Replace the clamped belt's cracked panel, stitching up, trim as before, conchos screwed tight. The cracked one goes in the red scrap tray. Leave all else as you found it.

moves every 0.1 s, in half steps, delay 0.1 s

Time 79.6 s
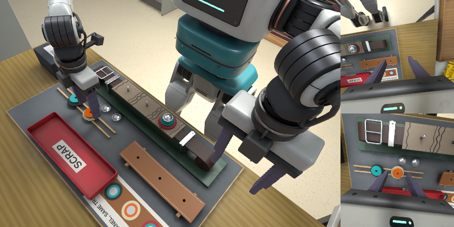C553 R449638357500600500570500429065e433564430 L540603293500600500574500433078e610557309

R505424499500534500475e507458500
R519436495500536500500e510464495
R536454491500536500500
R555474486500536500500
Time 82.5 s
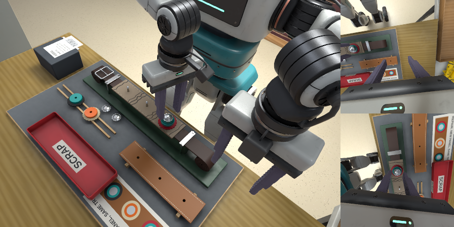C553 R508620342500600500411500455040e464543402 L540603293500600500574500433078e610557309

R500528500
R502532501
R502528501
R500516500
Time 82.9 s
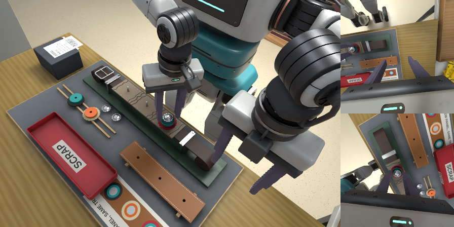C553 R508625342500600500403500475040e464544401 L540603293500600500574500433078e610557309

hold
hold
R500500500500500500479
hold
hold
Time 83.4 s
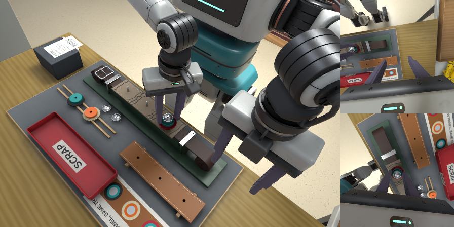C553 R508627342500600500403500474040e464545401 L540603293500600500574500433078e610557309

hold
R500500500500492500500
R500500500500456500500
R500500500500416500500
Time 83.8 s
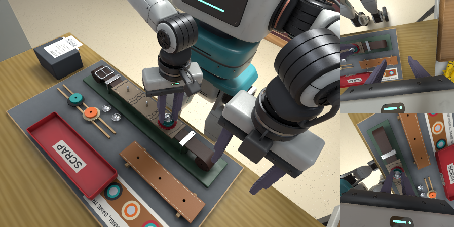C553 R508627342500600500404500472026e464545401 L540603293500600500574500433078e610557309

R500500500500398500500
R500500500500396500500
R500500500500394500500e494514499
R500500500500394500500
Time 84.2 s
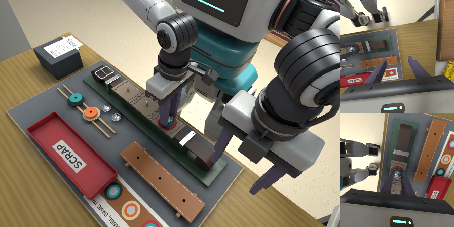C553 R508627342500600500444500417026e462549401 L540603293500600500574500433078e610557309

R500500500500394500500
R500500500500394500500
R500500500500394500500
R500500500500394500500
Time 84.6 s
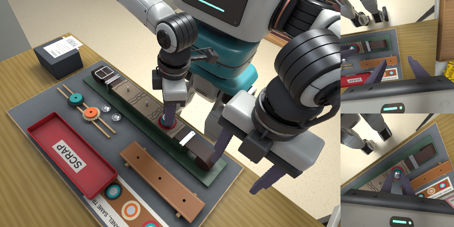C553 R508627342500600500520500402026e461552400 L540603293500600500574500433078e610557309

R500500500500394500500
R500500500500396500500
R500500500500396500500e502504497
R500500500500394500500
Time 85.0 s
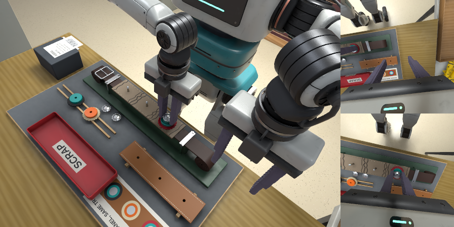C553 R508627342500600500584500445026e460556400 L540603293500600500574500433078e610557309

R500500500500394500500
R500500500500402500510
R500500500500438500509
R500500500500476500500
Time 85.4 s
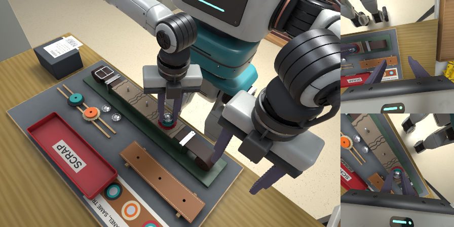C553 R508627342500600500598500519026e460558400 L540603293500600500574500433078e610557309

hold
hold
hold
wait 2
R500500500500548500500
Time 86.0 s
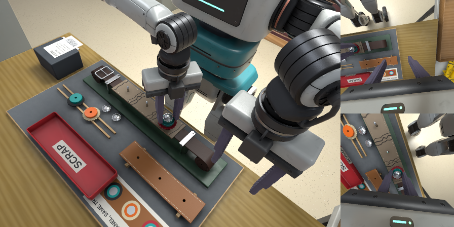C553 R508627342500600500596500529035e460558400 L540603293500600500574500433078e610557309

R500500500500594500500
R500500500500610500500
R500500500500610500500
R500500500500610500500
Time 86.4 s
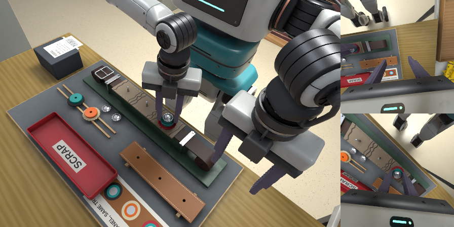C553 R508627342500600500597500475035e460557400 L540603293500600500574500433078e610557309

R500500500500612500500e506478501
R500500500500612500500
R501500498500610500500
R500500500500610500500
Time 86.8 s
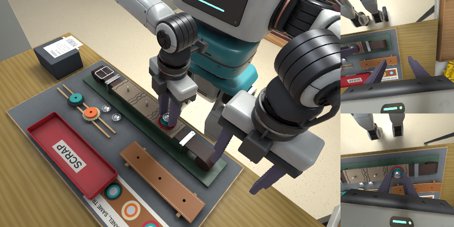C553 R508627342500600500537500407035e461552400 L540603293500600500574500433078e610557309

R500500500500612500500
R500498500500612500500
R500500500500610500500
R500500500500610500500
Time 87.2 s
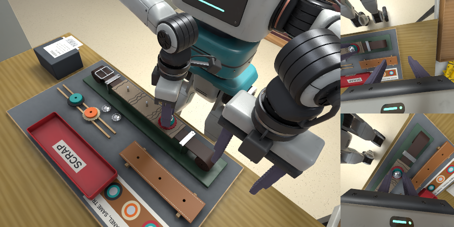C553 R508627342500600500466500406035e462550400 L540603293500600500574500433078e610557309

R500500500500612500500e510474503
R500500500500612500500
R500500500500610500500
R500500500500610500500
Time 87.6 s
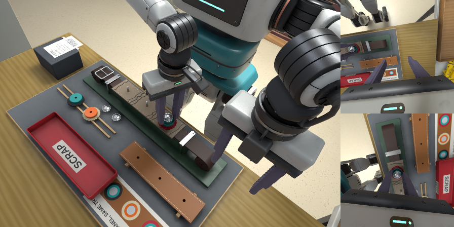C553 R508627342500600500407500463035e464545401 L540603293500600500574500433078e610557309

R500500500499612502500
R500500500499612502500
R500500500500610500500
R500500500500610500500e519472504
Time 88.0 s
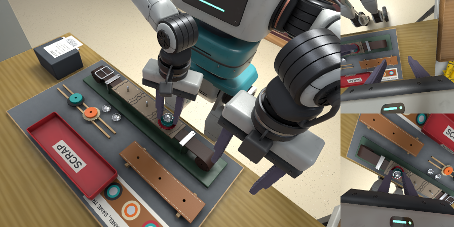C553 R508627342500600500410500544035e466541401 L540603293500600500574500433078e610557309

R500500500500610500500
R500498500500610500500
R500500500500612500500
R500500500500612500500
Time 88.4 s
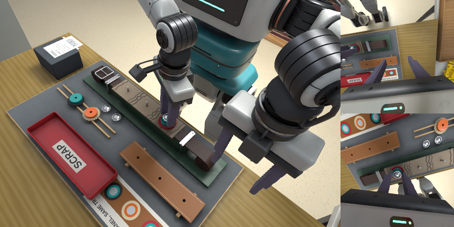C553 R508627342500600500482500598035e472534402 L540603293500600500574500433078e610557309

R502500501500604500500
R500500500500564500500
R500500500500522500500
hold
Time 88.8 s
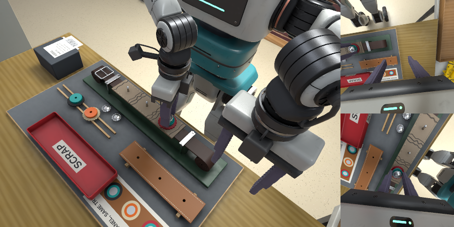C553 R508627342500600500540500592035e475530403 L540603293500600500574500433078e610557309

R500500500500500500484
hold
hold
hold
hold
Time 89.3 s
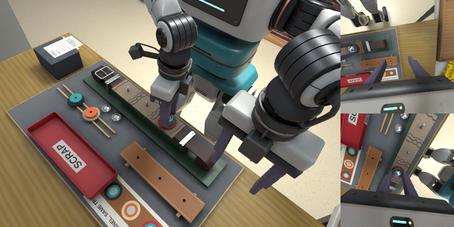C553 R508627342500600500541500591029e475530403 L540603293500600500574500433078e610557309

hold
R500500500500492500500
R500500500500452500500
R500500500500412500500
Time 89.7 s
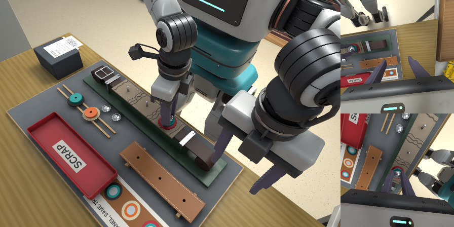C553 R508627342500600500535500594026e475531403 L540603293500600500574500433078e610557309

R500500500500394500500
R500500500500390500500
R500500500500388500500
R500500500500388500500
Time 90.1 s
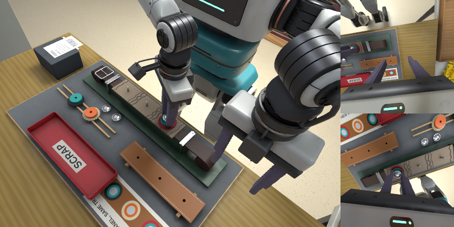C553 R508627342500600500458500591026e470536402 L540603293500600500574500433078e610557309

R500500500500390500500e487518499
R500500500500390500500
R500500500500388500500
R500500500500388500500
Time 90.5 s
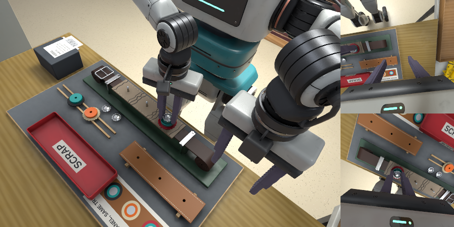C553 R508627342500600500404500529026e466541402 L540603293500600500574500433078e610557309

R500500500500390500500
R500500500500390500500
R501500498502388501500
R501500498502388501500
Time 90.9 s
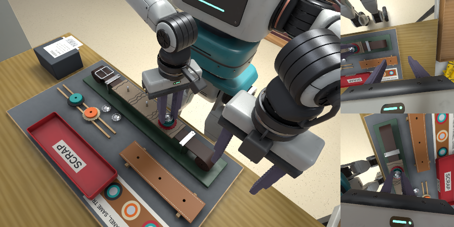C553 R508627342500600500414500449026e463546401 L540603293500600500574500433078e610557309

R501500498500388500500
R500500500498390499500
R500500500500390500500e496512500
R502500501500388500500
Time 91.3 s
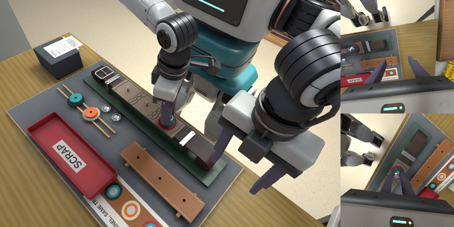C553 R508627342500600500480500402026e461551400 L540603293500600500574500433078e610557309

R502500501500388500500
R502500501501388498500
R502500501501388498500
R502500501500390500500
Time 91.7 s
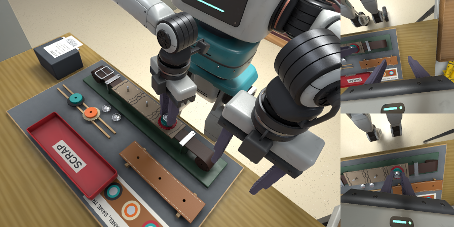C553 R508627342500600500560500420026e461554400 L540603293500600500574500433078e610557309

R502500501500390500500
R502500501500388500500e498508499
R502500501500388500500
R502500501502396501510
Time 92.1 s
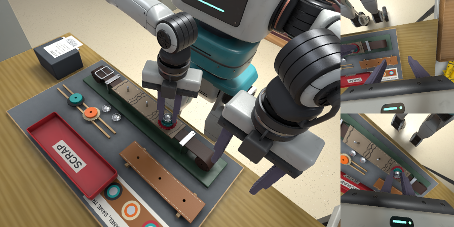C553 R508627342500600499600500490026e460557400 L540603293500600500574500433078e610557309

R500500500502436501509
R500500500500476500500
hold
hold
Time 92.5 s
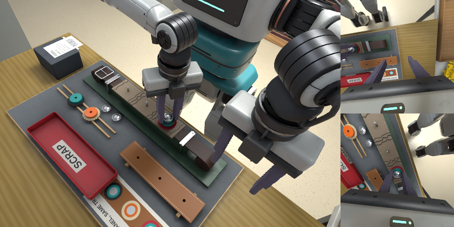C553 R508627342500600500595500530035e460559400 L540603293500600500574500433078e610557309

R500500500
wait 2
R500500500500546500500
R500500500500594500500
R500500500500610500500
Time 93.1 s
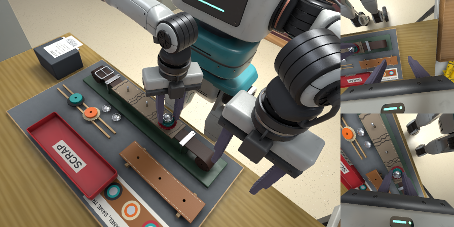C553 R508627342500600500600500506035e460558400 L540603293500600500574500433078e610557309

R500500500500610500500e503482502
R500500500500612500500
R500500500500612500500
R500500500500612500500
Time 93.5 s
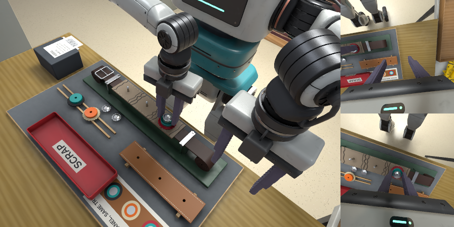C553 R508627342500600500579500438035e461555400 L540603293500600500574500433078e610557309

R500500500500610500500
R500500500500610500500
R498500499500612500500
R500500500498612499500e504478505
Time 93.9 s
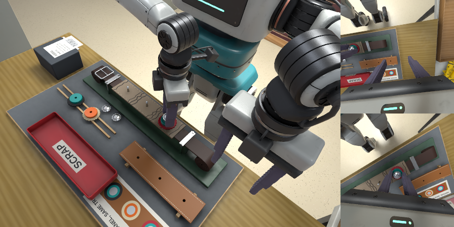C553 R508627342500600500507500400035e461552400 L540603293500600500574500433078e610557309

R500500500498610499500
R499500502500610500500
R500500500500612500500
R500500500500612500500
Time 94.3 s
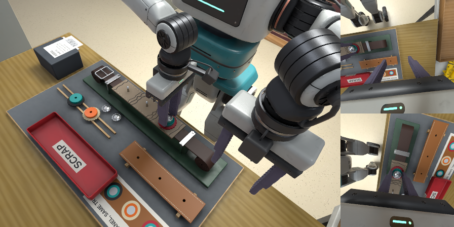C553 R508627342500600500431500428035e463548401 L540603293500600500574500433078e610557309

R500500500500610500500
R500500500500610500500e512474503
R500500500500612500500
R500500500500612500500
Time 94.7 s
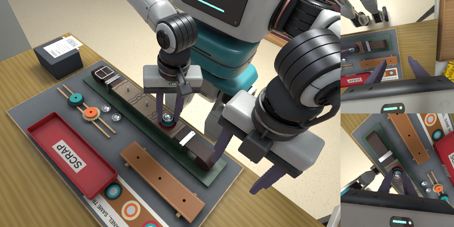C553 R508627342500600500401500514035e465542401 L540603293500600500574500433078e610557309

R500500500500610500500
R500500500500610500500
R500500500500610500500
R502500501500610500500e524470503
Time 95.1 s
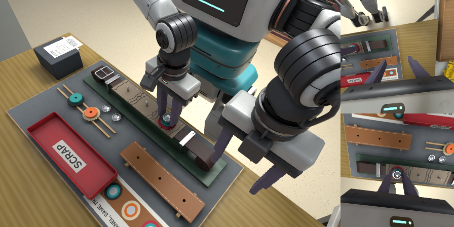C553 R508627342500600500435500576035e467539402 L540603293500600500574500433078e610557309

R502500501500612500500
R500498500500612500500
R500500500500602500500
R500500500502564501500
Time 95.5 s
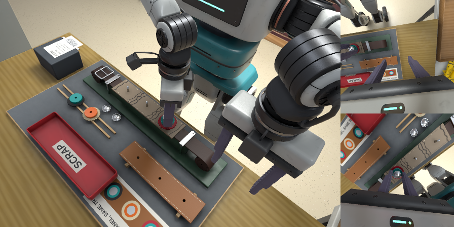C553 R508627342500600500513500599035e473533403 L540603293500600500574500433078e610557309

R500500500502524501500
hold
R500500500500498500484
R500500500
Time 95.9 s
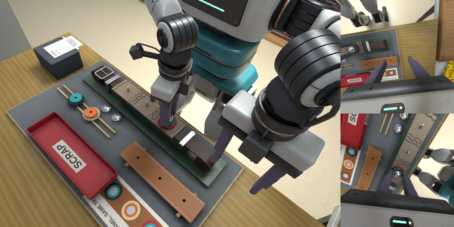C553 R508627342500600500541500591035e475531403 L540603293500600500574500433078e610557309

hold
hold
hold
hold
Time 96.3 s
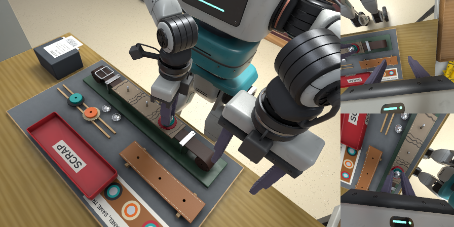C553 R508627342500600500541500591025e475531403 L540603293500600500574500433078e610557309

R500500500500494500500
R500500500500454500500
R500500500500412500500
R500500500500392500500
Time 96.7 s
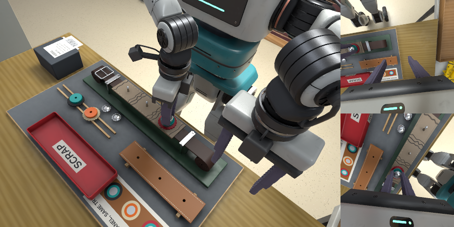C553 R508627342500600500527500596025e474532403 L540603293500600500574500433078e610557309

R500500500501390498500
R500500500501390498500
R500500500501388498500
R500500500501388498500
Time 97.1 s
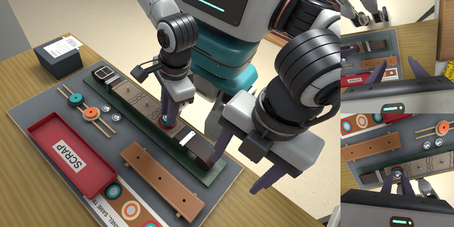C553 R508627342500600500448500586025e469538402 L540603293500600500574500433078e610557309

R500500500501390498500
R500500500500390500500
R500500500500390500500e490518497
R500500500500388500500
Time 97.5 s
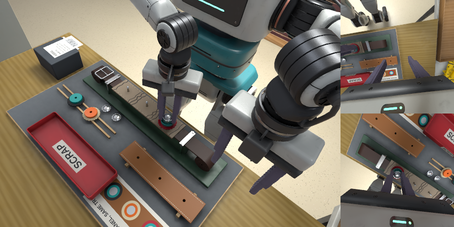C553 R508627342500600500402500519025e465543401 L540603293500600500574500433078e610557309

R500500500500388500500
R500500500500390500500
R500500500500390500500
R500500500500388500500
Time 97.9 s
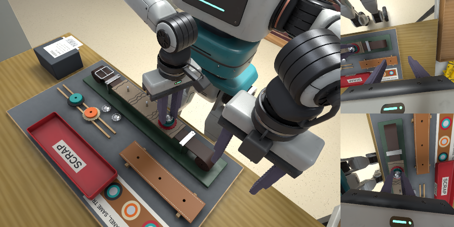C553 R508627342500600500420500440025e462548401 L540603293500600500574500433078e610557309

R500500500500388500500
R500500500500388500500
R500500500500388500500e499510497
R500500500500390500500
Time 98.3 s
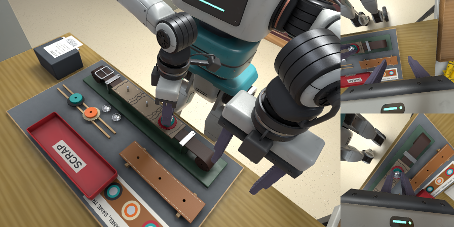C553 R508627342500600500491500400025e461552400 L540603293500600500574500433078e610557309

R500500500500390500500
R502500501500388500500
R502500501500388500500
R502500501500388500500
